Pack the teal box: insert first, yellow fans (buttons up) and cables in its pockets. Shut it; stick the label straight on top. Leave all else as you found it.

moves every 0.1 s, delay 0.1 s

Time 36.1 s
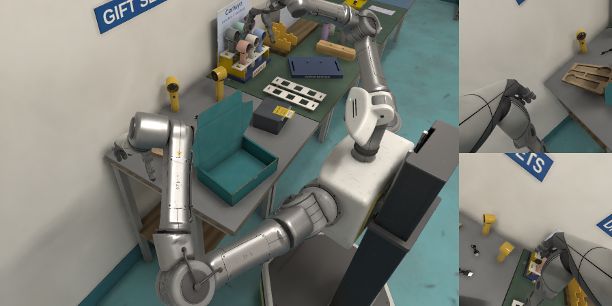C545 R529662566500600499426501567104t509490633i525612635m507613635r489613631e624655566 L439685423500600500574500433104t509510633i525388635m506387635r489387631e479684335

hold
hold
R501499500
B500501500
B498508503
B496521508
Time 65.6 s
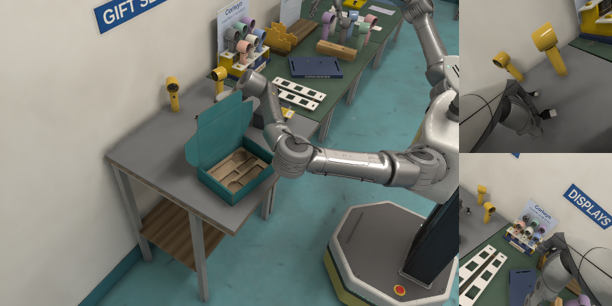C545 R597662599500600500418500557104t509490633i525612635m507613635r489613631e692654611 L500728530500600499589499454000t518457622i519440623m507452570r489455563e548686432

L534469488497505497500
L539469486496506496500t500495498i500503499
L542469484496506496500m500500499r500500499
L545469483496507496500t501494498i501504498r500499498
L546471481497507496500t501493497i501505497m500499498
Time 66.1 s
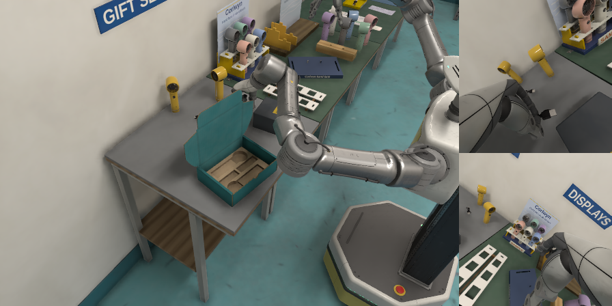C545 R597662599500600500418500557104t509490633i525612635m507613635r489613631e692655611 L521711522505600493583492444000t518457622i519440623m507452570r489454562e551674423

L546473478498506497500t501493497i501506497m500499498r500499498e508482480
L545477474501505500500t501493497e510484471
L543482468505504503500t501492497
L528492459507503504500t501492497
L508501451507503504500
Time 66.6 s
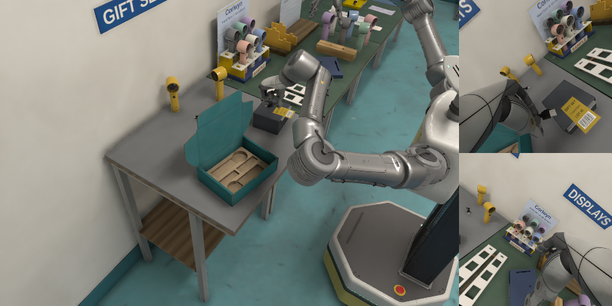C545 R597662599500600500418500557104t509490633i525612635m507613635r489613631e692655611 L542701507501600498578498437000t518457622i519440623m507451568r489453560e557668403

L488507450505502503500
L475509452503502501500
L469510455501502500500
L466510456500502500500
L465510458
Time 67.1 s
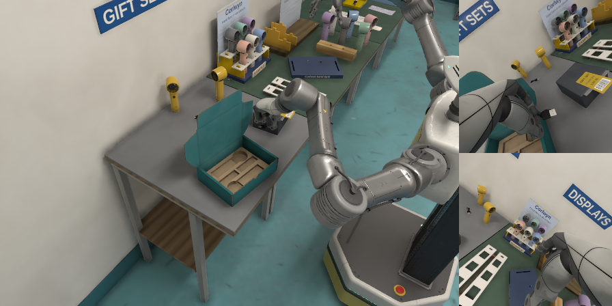C545 R597662598500600500418500557104t509490633i525612635m507613635r489613631e692655611 L530706482498600503575503434000t518457622i519440623m507451568r489453560e569673377

L464510459499501500500
L463510460499502500500
L462510461499502500500
L462510461499502500500
L463509462498501500500e504500496
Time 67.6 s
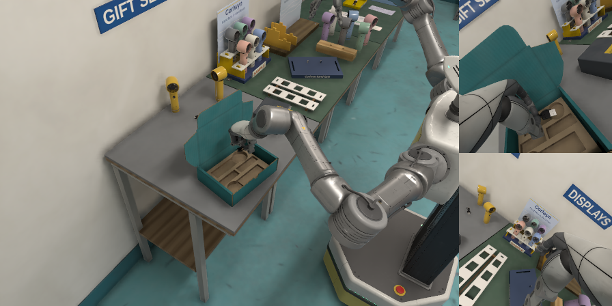C545 R597662598500600500418500557104t509490633i525612635m507613635r489613631e692655611 L511711462499600502573502432000t518457622i519440623m507451568r489453560e576674369

L471507469498501500500
L480504479
L490502489
hold
hold
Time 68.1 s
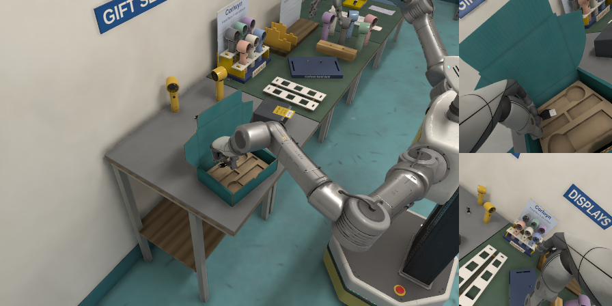C545 R597662598500600500418500557104t509490633i525612635m507613635r489613631e692655611 L499715450500600501572500430000t518457622i519440623m507451568r489453560e577674368

hold
hold
hold
L501498501
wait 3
L501505501
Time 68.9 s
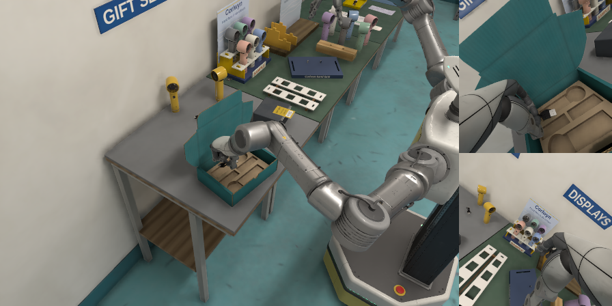C545 R597662598500600500418500557104t509490633i525612635m507613635r489613631e692655611 L499714450500600500572500431000t518457622i519440623m507451568r489453560e577674368

L501512501
L500518501500499500500
L500521500
L501523500
L502522500
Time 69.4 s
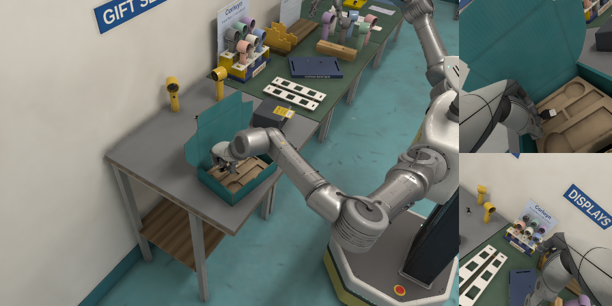C545 R597662598500600500418500557104t509490633i525612635m507613635r489613631e692655611 L499722451500600500573500431000t518457622i519440623m507451568r489453560e577676367

L502519500
L501515500
L501511500
L501507500
hold
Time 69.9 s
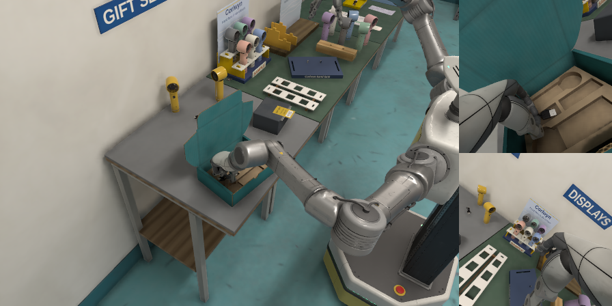C545 R597662598500600500418500557104t509490633i525612635m507613635r489613631e692655611 L499732450500600500573500431000t518457622i519440623m507451568r489453560e577678367

hold
hold
Lt500496498i500503499
Lt500499500i500501500
Lt500501500i500499500
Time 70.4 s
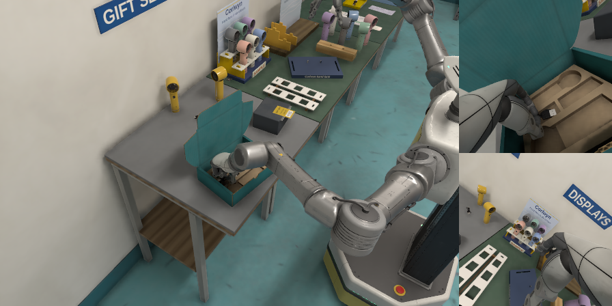C545 R597662598500600500418500557104t509490633i525612635m507613635r489613631e692655611 L499733450500600500573500431000t518457622i519440623m507451568r489453560e577678367

hold
Lt500502500i500498500
Lt500502500i500498500
Lt499507500i499494500m500501505r500502505
Lm500501506r500501506
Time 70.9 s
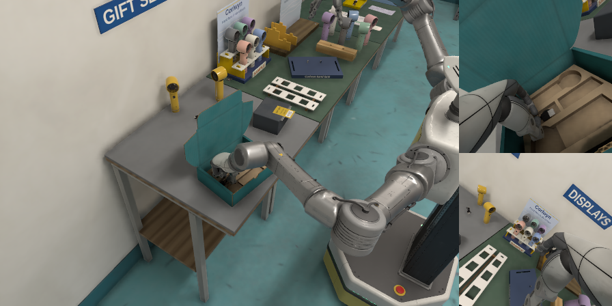C545 R597662598500600500418500557104t509490633i525612635m507613635r489613631e692655611 L499733450500600500573500431000t518460623i519436623m507452569r489454561e577678367

Lt499505500m499500506r500501506
Li500500501m499500506r500501506
Lm500500502
Li500501500m500500502r500501503
Lm500500502
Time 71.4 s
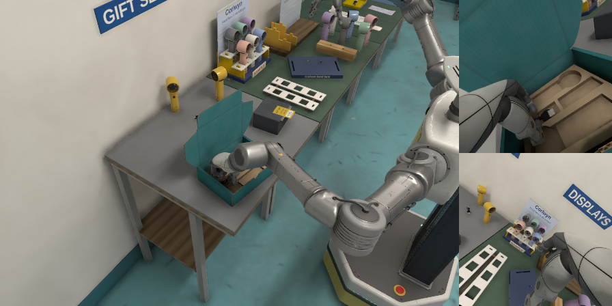C545 R597662598500600500418500557104t509490633i525612635m507613635r489613631e692655611 L499733450500600500573500431006t517465623i518433624m507452577r489456570e577678367

hold
Lm500500502r500500501
L502496501m500500502
L502491501
L502480500
L502467498
L501459494499499501500
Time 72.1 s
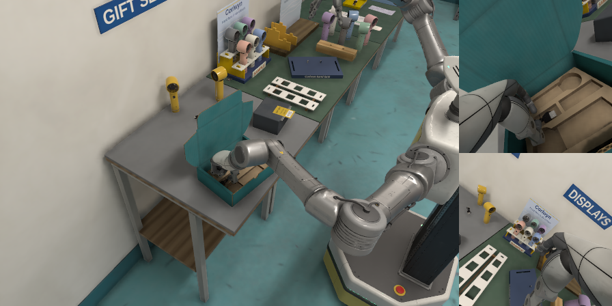C545 R597662598500600500418500557104t509490633i525612635m507613635r489613631e692655611 L499727450500600500573500431006t517465623i518433624m507453580r489456571e577676367

L497455489498497501500
L492458481497496501500
L488465472497496500500
L489469464498496500500
L495471461499495499500
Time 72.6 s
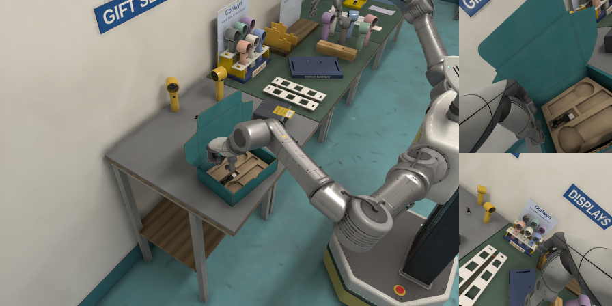C545 R597662598500600500418500557104t509490633i525612635m507613635r489613631e692655611 L495707440499600497576499435006t517465623i518433624m507453580r489456571e579673366

L502474465501494499500
L506479473503494500500
L506486484503495500500
L504493494
L502498499
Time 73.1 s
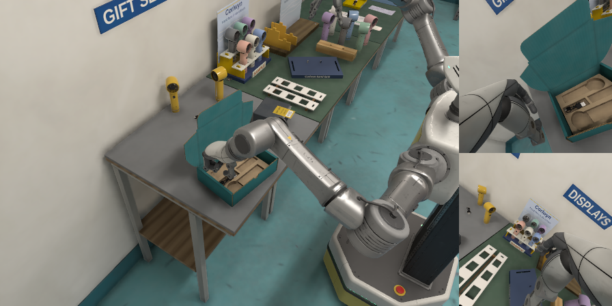C545 R597662598500600500418500557104t509490633i525612635m507613635r489613631e692655611 L496697426500600500582500443006t517465623i518433624m507453580r489456571e585671362

hold
hold
B502502500
B507509500
B514519500
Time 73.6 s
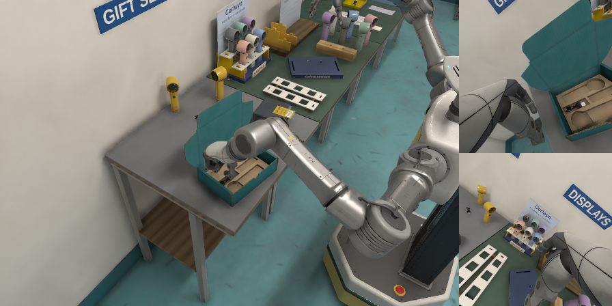C545 R597662598500600500418500557104t509490633i525612635m507613635r489613631e690655611 L496696426500600500582500443006t517465623i518433624m507453580r489456571e583671361

B521529501
B528537501
B533544501
B537549501
B539552501
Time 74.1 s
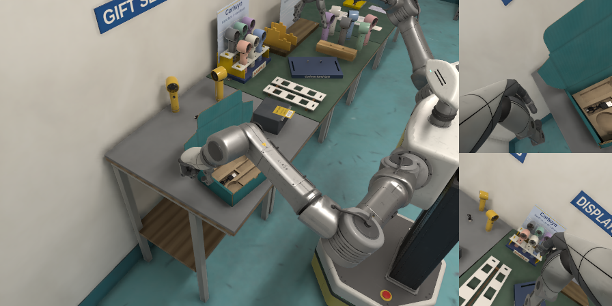C545 R577662592500600500417500556104t509490633i525612635m507613635r489613631e672655605 L477697419500600500582500443006t517465623i518433624m507453580r489456571e566671355

B539552501
B538551501
B536547502
B532542502
B526535501
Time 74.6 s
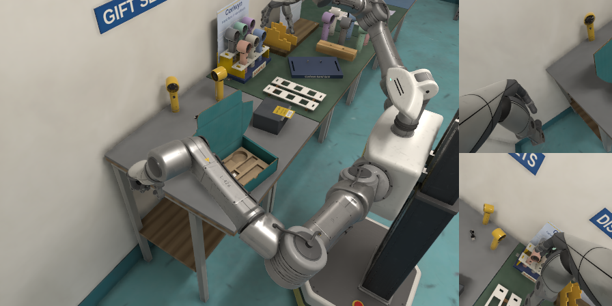C545 R544662580501600500417500556104t509490633i525612635m507613635r489613631e639655594 L444697407500600500583500444006t517465623i518433624m507453580r489456571e534671344

B520526500
B513517500
hold
hold
hold
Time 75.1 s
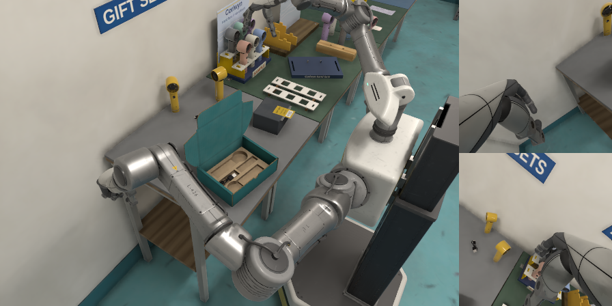C545 R529662575501600500417501556104t509490633i525612635m507613635r489613631e625655589 L430697402500600500583500444006t517465623i518433624m507453580r489456571e520671338

hold
hold
hold
hold
hold
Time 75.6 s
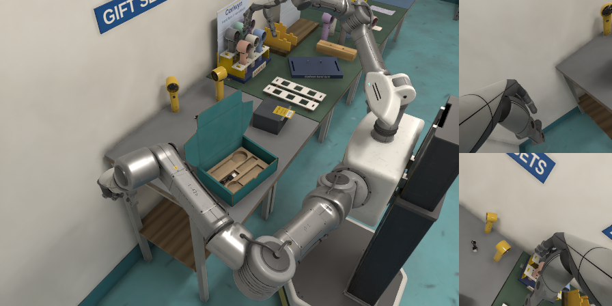C545 R530662575501600500417501556104t509490633i525612635m507613635r489613631e624655589 L430697402500600500583500444006t517465623i518433624m507453580r489456571e520671338

hold
hold
hold
Ri499500500m500493500r500499500
Ri496500500m499472494r499479500
Ri493500500m499446474r499445485
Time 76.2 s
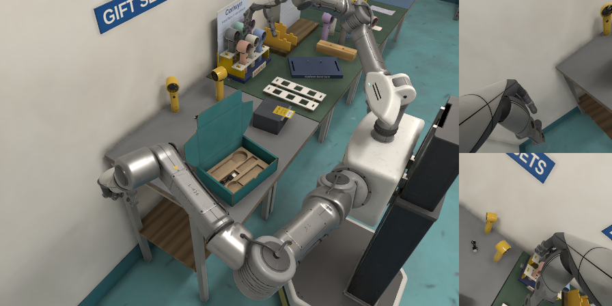C545 R530662575500600500417500556104t509490633i525612635m507611635r489613631e624655589 L430697402500600500583500444006t517465623i518433624m507453580r489456571e520671338

Ri493500499m500445451r500437458
Rr501456444
Ri498502499m501489473r502484457
hold
Rm500499494r501500494
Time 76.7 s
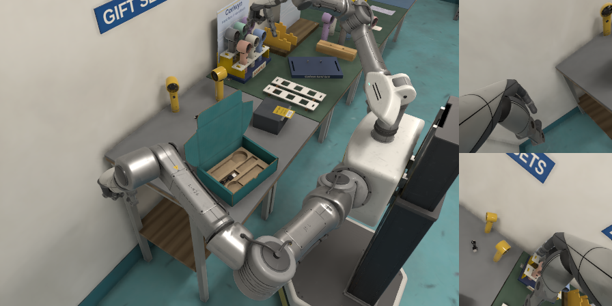C545 R530662575500600500417500556072t509490633i517609635m506547584r489543575e624655589 L430697402500600500583500444006t517465623i518433624m507453580r489456571e520671338

R500500500t501504501i499500500m500500497
R493506496501503500500t501507501i500496500
R483513492501507501500t502510500i500493500
R471521487501510501500t502510500i500491500
R464526484502512501500t502510500i500490500
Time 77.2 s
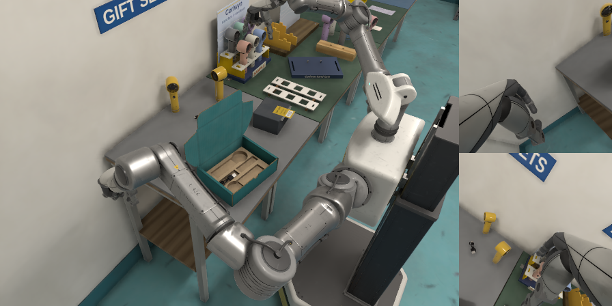C545 R525666573500600501421499561060t510499634i516603636m506547580r490543572e617655587 L430697402500600500583500444006t517465623i518433624m507453580r489456571e520671338

R461529483502512501500t502510497i500490497
R461530483502512501500t502510493i500489493
R462530484502511501500t503510490i500490490
R462530484501509501500t502510491i500491491e460509482
R462530485500507501500t502510495i500491495e462510481
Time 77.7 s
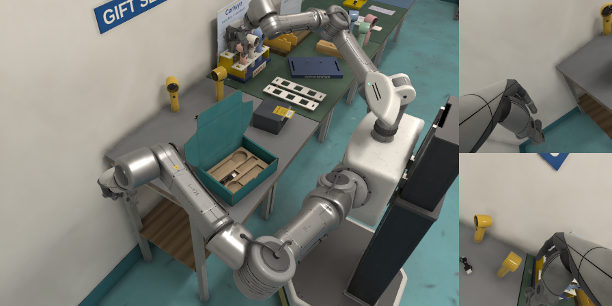C545 R503682564500600504436497577035t514516626i516585627m506547580r490543572e595659579 L430697402500600500583500444006t517465623i518433624m507453580r489456571e520671338

R463530485499505501500t502509498i501490498
R464532484499504501500i501494499
R466534483499504501500i501495500
R470536481498506501500t500503500i500497500
R474537478498508501500t501504500
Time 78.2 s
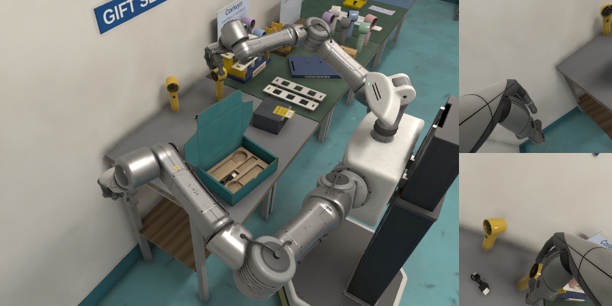C545 R483699555500600502444499583019t516526622i518575624m506547580r490543572e577668568 L430697402500600500583500444006t517465623i518433624m507453580r489456571e520671338

R479538475499511501500t500503499i501491498m500500499r500500498e470518474
R484538473500512501500t500501500i500499500m501500500r499500500
R490531476500510501500t500501500m500500501
R495522483500508500500m500500501r500500501
R498511491
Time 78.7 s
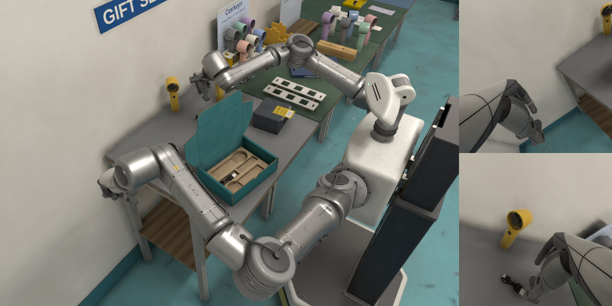C545 R473718542500600500461500592014t516529622i518572624m507547580r489543571e564676557 L430697402500600500583500444006t517465623i518433624m507453580r489456571e520671338

hold
hold
R502499501
hold
hold
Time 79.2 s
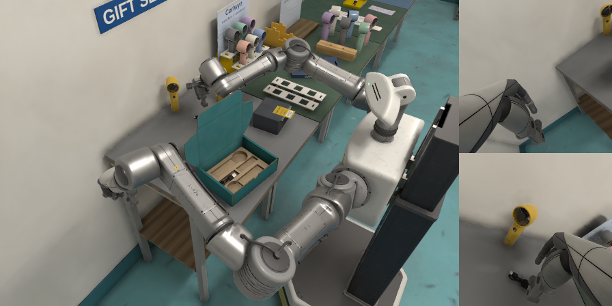C545 R473720541500600500463500593014t516530622i518572624m507547580r489543572e564677556 L430697402500600500583500444006t517465623i518433624m507453580r489456571e520671338

R502498501
R503498501
hold
hold
hold
R501507500499501501500
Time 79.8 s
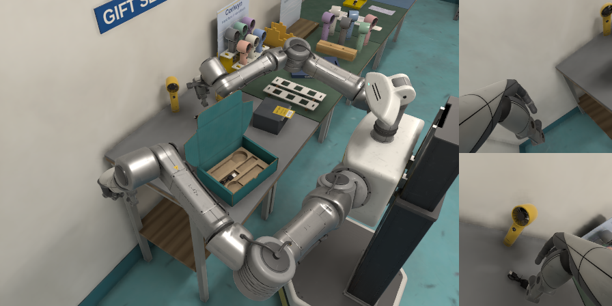C545 R473720541500600500463500593014t516530622i518572624m507547580r489543572e564677557 L430697402500600500583500444006t517465623i518433624m507453580r489456571e520671338

R501517499
R501526500
R501530500
R502529500e496513500
R502524500e496511499
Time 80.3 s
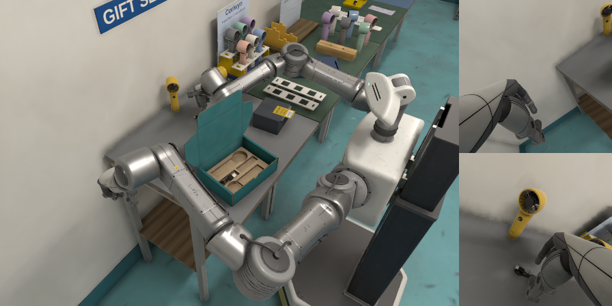C545 R473732541500600500463500593014t516530622i518572624m507547580r489543572e563683558 L430697402500600500583500444006t517465623i518433624m507453580r489456571e520671338

R502516500
R501511500
R501505500
hold
hold
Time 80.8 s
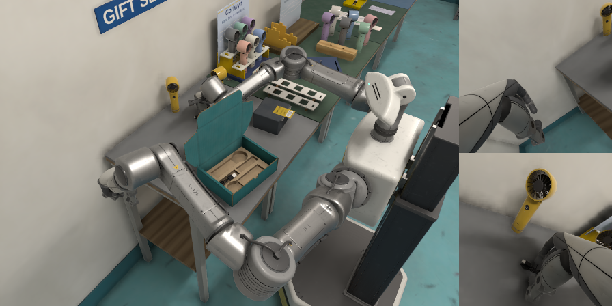C545 R473739541499600500464500593014t516530622i518572623m507547580r489543572e563687559 L430697402500600500583500444006t517465623i518433624m507453580r489456571e520671338

hold
Rt500503500i500497500
Rt501505500i501495500
hold
Rt501505500i501495500
Rt501505500i500496500
Rt501505500i500496500
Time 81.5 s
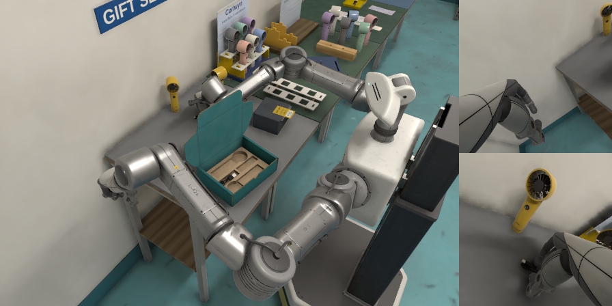C545 R473739541499600500464500593006t517535622i519567623m507547580r489543572e563687559 L430697402500600500583500444006t517465623i518433624m507453580r489456571e520671338

Rt501505500i500496500
Rt501505500i501496500
Rt501505500i501496500
Rt501505500i500496500
Rt500499500i500498500
